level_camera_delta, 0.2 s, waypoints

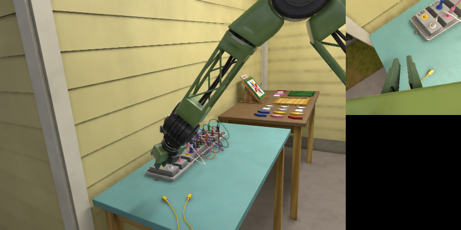R -87 426 869, -38 77 51, 80 0 60, 18. Base. Camera 1400, -2 26 97, 100 8 0

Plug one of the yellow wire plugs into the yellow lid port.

R515511491504505500504 B500500500
